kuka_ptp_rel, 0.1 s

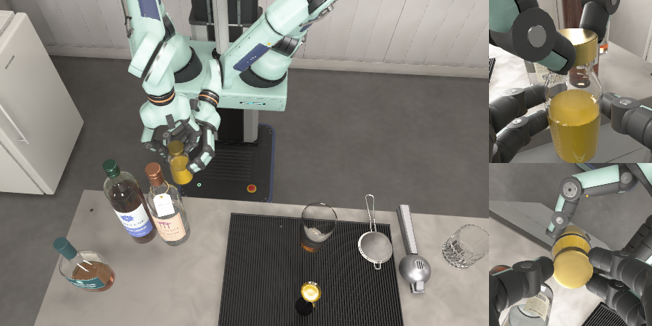R joints -45 37 -29 73 -31 97 -128, 597 -42 166, 0 0 -100, -48 88 0, 33, tips 0 -28 176, 15 27 177, -15 27 177. L joints -7 33 32 140 54 -77 68, 591 -34 89, 91 -28 -31, -29 -96 -1, 51, tips 0 41 176, 15 -32 178, -15 -33 178. Torso joints 511. Camera 1177 190 956, -56 -5 -82, -8 100 0

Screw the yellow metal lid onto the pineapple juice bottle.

R: GRIP(17.5)
L: GRIP(35.8)
